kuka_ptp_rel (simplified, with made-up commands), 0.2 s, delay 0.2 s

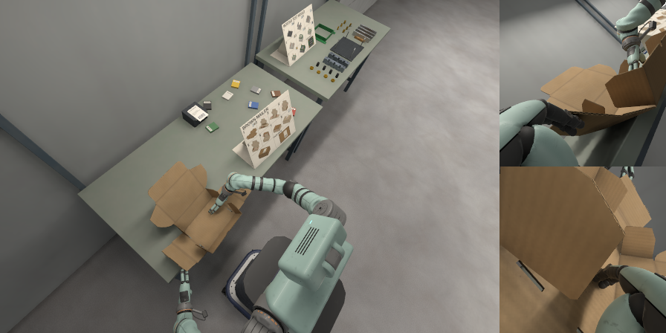R joints 38 30 -34 81 91 -76 -43, 500 -110 780, 17 1 -98, 2 100 1, 81, tips 12 -28 92, 17 106 93, 3 107 93. L joints -18 33 4 116 105 -45 -51, 364 261 835, 43 -41 -81, -65 49 -59, 81, tips 13 7 104, 18 -85 106, 3 -87 105. Torso joints 263. Base. Camera 203 233 2045, 22 -44 -87, -78 -61 11

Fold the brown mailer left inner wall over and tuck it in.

L: PTP_REL {A1 2.05, A2 -6.11, A3 2.87, A4 -10.55, A5 9.78, A6 -7.75, A7 -13.13}
L: GRIP(80.2)
